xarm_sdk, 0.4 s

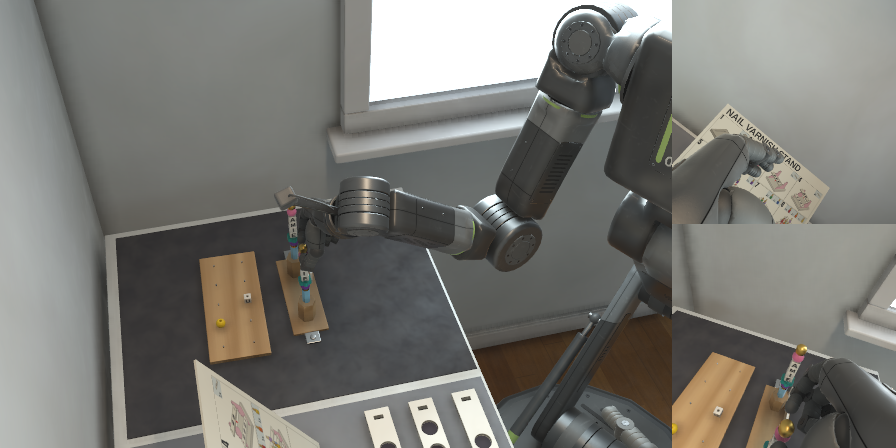R 390 -433 154, 31 -17 -94, -60 -80 -6, 16, tips 17 25 107, 17 68 108, 6 43 74, -10 40 66, -22 39 59. L 511 106 386, -5 -98 -17, -100 5 1, 96, tips 15 12 123, 21 -106 124, 4 -106 125, -13 -107 122, -28 -104 102. Base. Camera 944 234 1088, -48 -51 -71, -73 69 0
right.set_servo_cartesian([389.6, -432.5, 154.1, -176.5, -20.2, -38.2])
right.set_gripper_position(138)
right.move_thumb(17.4, 25.3, 106.7)
right.move_index(17.3, 68.4, 108.0)
right.move_middle(6.0, 43.2, 74.0)
right.move_ring(-9.8, 40.0, 65.9)
right.move_little(-21.5, 39.2, 59.5)
left.set_servo_cartesian([510.7, 105.8, 386.4, 176.5, -79.9, -89.5])
left.set_gripper_position(850)
left.move_thumb(15.0, 12.0, 123.1)
left.move_index(21.1, -105.6, 124.2)
left.move_middle(4.0, -106.2, 125.3)
left.move_ring(-12.6, -106.9, 121.5)
left.move_little(-28.1, -104.4, 102.2)
base.move(0.0, 0.0, 0.0)

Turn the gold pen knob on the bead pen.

right.set_servo_cartesian([387.5, -430.5, 159.2, -178.0, -6.9, -48.4])
right.set_gripper_position(139)
right.move_thumb(17.1, 24.6, 106.7)
right.move_middle(6.0, 43.2, 73.9)
right.move_ring(-9.8, 40.0, 65.4)
right.move_little(-21.4, 39.3, 59.5)
left.set_servo_cartesian([511.1, 106.6, 386.3, 176.4, -80.0, -89.4])
